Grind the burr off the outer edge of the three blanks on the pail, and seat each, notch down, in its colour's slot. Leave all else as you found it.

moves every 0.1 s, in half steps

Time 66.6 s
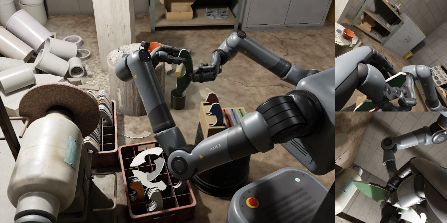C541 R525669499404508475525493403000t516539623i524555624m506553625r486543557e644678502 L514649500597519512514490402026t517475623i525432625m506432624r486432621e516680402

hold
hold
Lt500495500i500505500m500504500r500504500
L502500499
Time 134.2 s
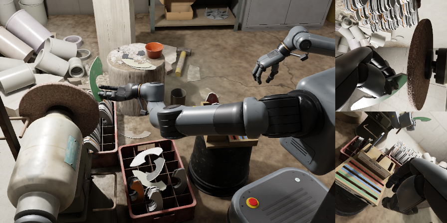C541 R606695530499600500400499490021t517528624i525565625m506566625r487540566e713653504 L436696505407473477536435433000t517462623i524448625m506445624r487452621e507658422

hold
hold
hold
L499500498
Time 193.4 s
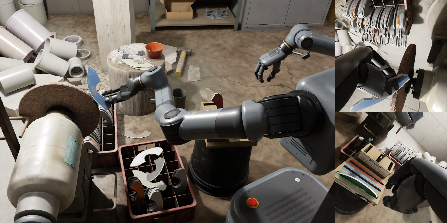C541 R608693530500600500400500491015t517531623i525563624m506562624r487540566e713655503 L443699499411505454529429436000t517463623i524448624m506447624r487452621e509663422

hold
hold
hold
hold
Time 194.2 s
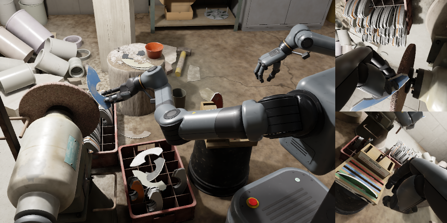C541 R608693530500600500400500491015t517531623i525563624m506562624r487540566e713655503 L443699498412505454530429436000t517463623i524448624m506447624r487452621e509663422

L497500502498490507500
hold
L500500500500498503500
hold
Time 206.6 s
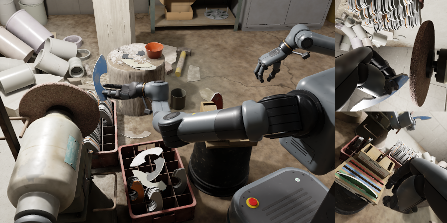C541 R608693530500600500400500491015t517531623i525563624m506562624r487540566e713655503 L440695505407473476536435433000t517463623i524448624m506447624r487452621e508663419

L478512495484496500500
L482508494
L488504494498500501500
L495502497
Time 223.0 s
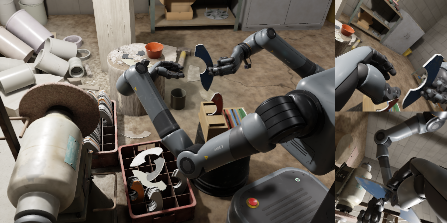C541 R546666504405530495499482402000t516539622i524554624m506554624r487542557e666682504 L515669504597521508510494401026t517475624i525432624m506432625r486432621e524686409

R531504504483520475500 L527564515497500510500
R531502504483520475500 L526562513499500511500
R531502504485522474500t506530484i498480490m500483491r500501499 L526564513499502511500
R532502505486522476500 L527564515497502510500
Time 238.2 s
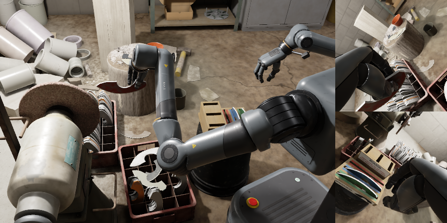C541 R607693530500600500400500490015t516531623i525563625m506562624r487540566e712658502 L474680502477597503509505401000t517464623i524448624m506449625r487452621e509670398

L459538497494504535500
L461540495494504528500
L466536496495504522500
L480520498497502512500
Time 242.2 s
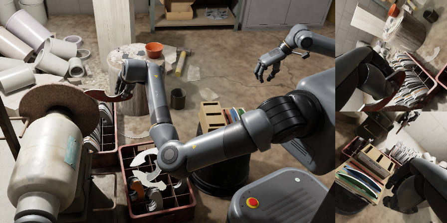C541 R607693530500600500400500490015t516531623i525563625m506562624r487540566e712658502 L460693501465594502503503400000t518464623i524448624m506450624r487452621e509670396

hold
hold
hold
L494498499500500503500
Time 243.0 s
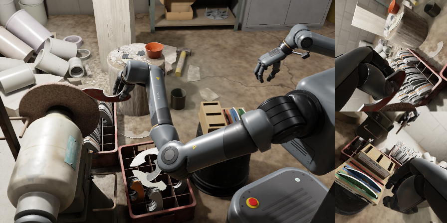C541 R607693530500600500400500490015t516531623i525563625m506562624r487540566e712658502 L458694501457591501503503400000t518464623i524448624m506450624r487452621e509670395

L497502500500500503500
L500500500
hold
hold
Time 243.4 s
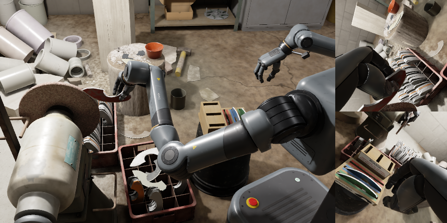C541 R607693530500600500400500490015t516531623i525563625m506562624r487540566e712658502 L458694501457590501503502400000t518464623i524448624m506450624r487452621e509671395

hold
hold
hold
hold
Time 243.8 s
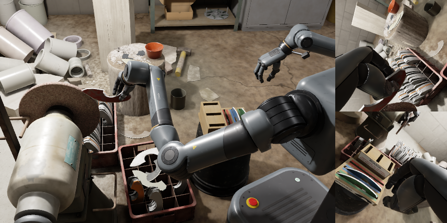C541 R607693530500600500400500490015t516531623i525563625m506562624r487540566e712658502 L458694501457590501503502400000t518464623i524448624m506451624r487452621e509671395

Lt502468484
hold
hold
L511488501
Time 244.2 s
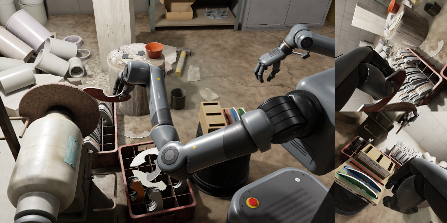C541 R607693530500600500400500490015t516531623i525563625m506562624r487540566e712658502 L458694501457590501503502400000t518464623i524448624m506450624r487452621e509671395

L525476503
L531470504
L528474503
L517484502
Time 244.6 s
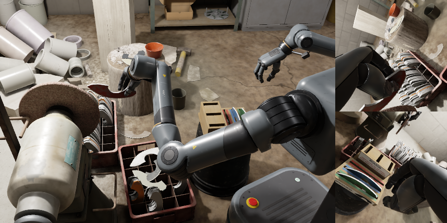C541 R607693530500600500400500490015t516531623i525563625m506562624r487540566e712658502 L464688501457590501503502400000t518464623i524448624m506450624r487452621e509670395

hold
hold
hold
hold
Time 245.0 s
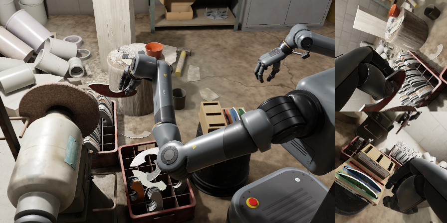C541 R607693530500600500400500490015t516531623i525563625m506562624r487540566e712658502 L464688501457590501503502400000t518464623i524448624m506450624r487452621e509670395

hold
hold
hold
hold
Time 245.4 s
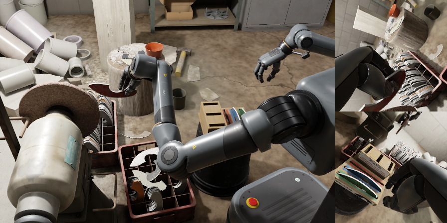C541 R607693530500600500400500490015t516531623i525563625m506562624r487540566e712658502 L464688501457590501503502400000t518464623i524448624m506450624r487452621e509670395

hold
hold
hold
hold
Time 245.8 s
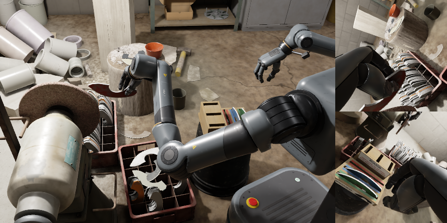C541 R607693530500600500400500490015t516531623i525563625m506562624r487540566e712658502 L464688501457590501503502400000t518464623i524448624m506450624r487452621e509670395

hold
hold
hold
Lt502469485m500514492
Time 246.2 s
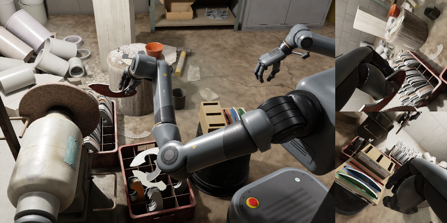C541 R607693530500600500400500490015t516531623i525563625m506562624r487540566e712658502 L464688501457590501503502400000t518464623i524448624m506450624r487452621e509670395

hold
hold
hold
hold
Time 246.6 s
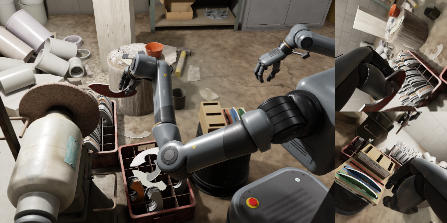C541 R607693530500600500400500490015t516531623i525563625m506562624r487540566e712658502 L464688501457590501503502400000t518464623i524448624m506450624r487452621e509670395

hold
hold
hold
hold
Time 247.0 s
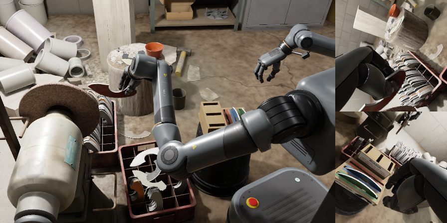C541 R607693530500600500400500490015t516531623i525563625m506562624r487540566e712658502 L464688501457590501503502400000t518464623i524448624m506450624r487452621e509670395

hold
hold
hold
hold
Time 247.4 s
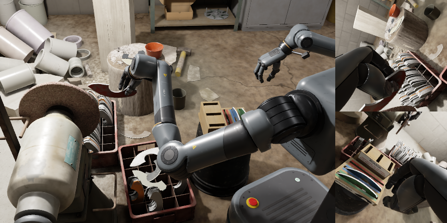C541 R607693530500600500400500490015t516531623i525563625m506562624r487540566e712658502 L464688501457590501503502400000t518464623i524448624m506450624r487452621e509670395

hold
hold
hold
hold
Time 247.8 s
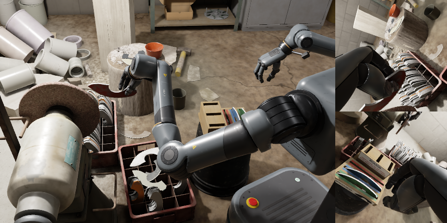C541 R607693530500600500400500490015t516531623i525563625m506562624r487540566e712658502 L464688501457590501503502400000t518464623i524448624m506450624r487452621e509670395

hold
L489510499497502502500
L478520497495506504500
L472524500495506504500
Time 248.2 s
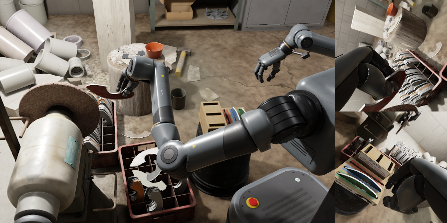C541 R607693530500600500400500490015t516531623i525563625m506562624r487540566e712658502 L461691501456590500500500400000t518464623i524448624m506450624r487452621e509670395

L473524498495506504500
L482516499498504501500
L490508497500502497500
L496502498501500494500
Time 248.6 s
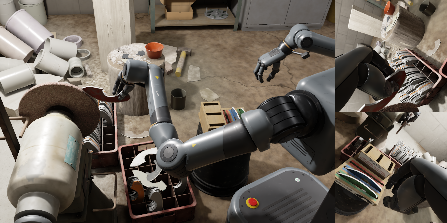C541 R607693530500600500400500490015t516531623i525563625m506562624r487540566e712658502 L457694501456590500498499400000t518464623i524448624m506450624r487452621e508669396

L497500500501500494500
Lt501469485m500515491
hold
hold
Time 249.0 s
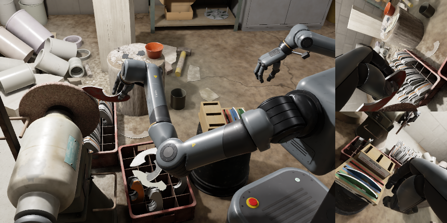C541 R607693530500600500400500490015t516531623i525563625m506562624r487540566e712658502 L457694501458591500498499400000t517464623i524448624m506450624r487452621e508669396

hold
hold
hold
hold
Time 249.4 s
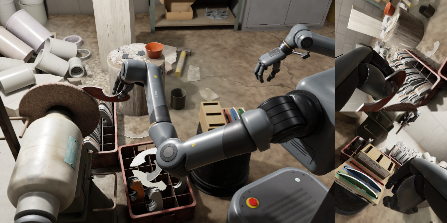C541 R607693530500600500400500490015t516531623i525563625m506562624r487540566e712658502 L457694501458591500498499400000t517464623i524448624m506450624r487452621e508669396

hold
hold
hold
hold
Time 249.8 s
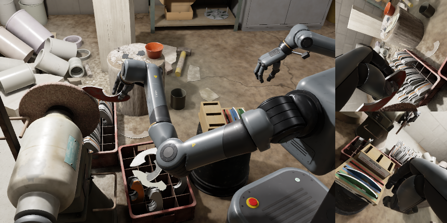C541 R607693530500600500400500490015t516531623i525563625m506562624r487540566e712658502 L457694501458591500498499400000t517464623i524448624m506450624r487452621e508669396

L500500500500500497500
L500498500
L498498501500500500500
L497498500
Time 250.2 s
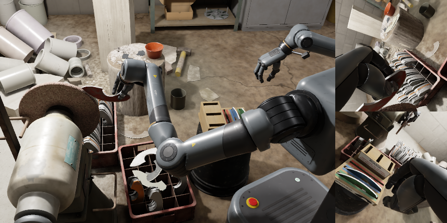C541 R607693530500600500400500490015t516531623i525563625m506562624r487540566e712658502 L457694501458591500498499400000t517464623i524448624m506450624r487452621e508669397

hold
hold
L499498498
L497498500
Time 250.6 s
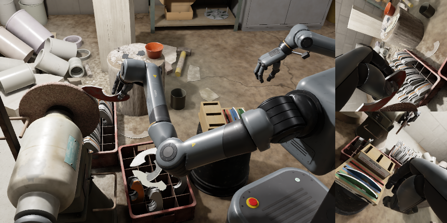C541 R607693530500600500400500490015t516531623i525563625m506562624r487540566e712658502 L457693501458591500498499400000t517464623i524448624m506450624r487452621e508669396

L497498500500500503500
L504496502499500506500
L511494501500500510500
L511496501498500514500
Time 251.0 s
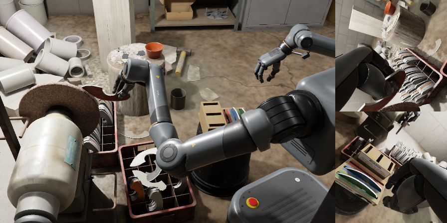C541 R607693530500600500400500490015t516531623i525563625m506562624r487540566e712658502 L458693501455589500498499400000t517464623i524448624m506450624r487452621e508669396

L510498500496500518500
L508498501498500520500
L507498502499500518500
L504498502499500511500
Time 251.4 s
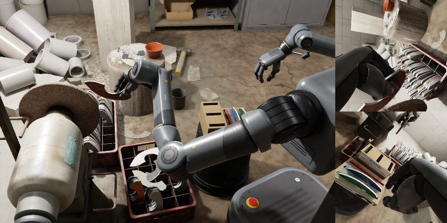C541 R607693530500600500400500490015t516531623i525563625m506562624r487540566e712658502 L459692501442582499498497400000t517464623i524448624m506450624r487452621e509670394

hold
hold
hold
hold
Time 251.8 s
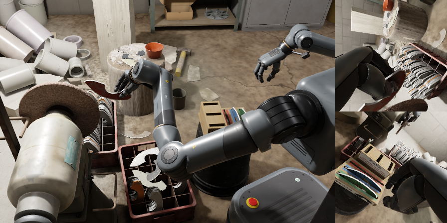C541 R607693530500600500400500490015t516531623i525563625m506562624r487540566e712658502 L459692501442581498498497400000t517464623i524448624m506450624r487452621e509670394

hold
hold
hold
hold
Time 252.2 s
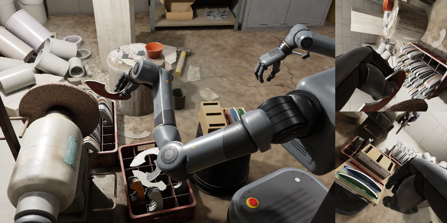C541 R607693530500600500400500490015t516531623i525563625m506562624r487540566e712658502 L459692501442581498498497400000t517464623i524448624m506450624r487452621e509670394

hold
L493506498501500502500
L485514497501498502500
L480518498502498503500
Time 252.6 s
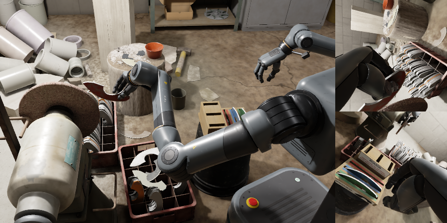C541 R607693530500600500400500490015t516531623i525563625m506562624r487540566e712658502 L457694501441581498499497400000t517464623i524448624m506450624r487452621e509671394

L482516499502498503500
L486512498502498499500
L492506499502500496500
L494500499501500494500
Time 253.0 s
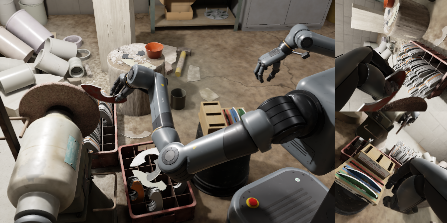C541 R607693530500600500400500490015t516531623i525563625m506562624r487540566e712658502 L454696501442582499500499400000t517464623i524448624m506450624r487452621e510671394

L497500500501500494500
hold
hold
hold
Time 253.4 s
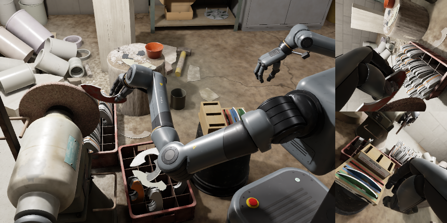C541 R607693530500600500400500490015t516531623i525563625m506562624r487540566e712658502 L454696501444583499500499400000t517464623i524448624m506450624r487452621e509671395

hold
hold
hold
hold
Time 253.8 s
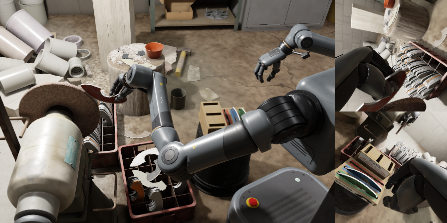C541 R607693530500600500400500490015t516531623i525563625m506562624r487540566e712658502 L454696501444583499500499400000t517464623i524448624m506450624r487452621e509671395

hold
hold
L500500497
L500500497500502497500
